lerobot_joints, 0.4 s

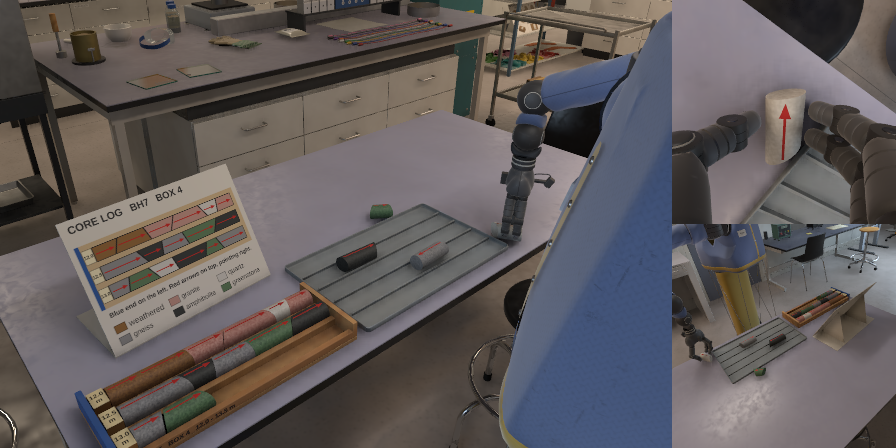R joints 93 105 -118 108 -66 -8 -8, 345 -783 46, 0 0 -100, -16 99 0, 45, tips 0 -35 177, 15 34 178, -15 33 178. Torso joints 753. Base. Camera 102 650 857, 42 -75 -51, -87 -49 0
{"j1.pos": 92.9, "j2.pos": 105.2, "j3.pos": -118.0, "j4.pos": 107.8, "j5.pos": -66.1, "j6.pos": -8.5, "j7.pos": -8.3, "grip.pos": 30, "thumb_x.pos": 0.0, "thumb_y.pos": -34.6, "thumb_z.pos": 176.7, "index_x.pos": 15.2, "index_y.pos": 33.6, "index_z.pos": 178.4, "middle_x.pos": -15.2, "middle_y.pos": 32.9, "middle_z.pos": 178.2, "t1.pos": 752.7, "forward.pos": 0.0, "left.pos": 0.0, "turn_left.pos": 0.0}

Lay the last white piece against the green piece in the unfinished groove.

{"j1.pos": 94.0, "j2.pos": 104.8, "j3.pos": -121.0, "j4.pos": 107.0, "j5.pos": -63.8, "j6.pos": -9.0, "j7.pos": -9.2, "grip.pos": 30, "thumb_x.pos": 0.0, "thumb_y.pos": -34.9, "thumb_z.pos": 176.9, "index_x.pos": 15.2, "index_y.pos": 32.6, "index_z.pos": 177.9, "middle_x.pos": -15.2, "middle_y.pos": 33.1, "middle_z.pos": 178.2, "t1.pos": 754.3, "forward.pos": 0.0, "left.pos": 0.0, "turn_left.pos": 0.0}
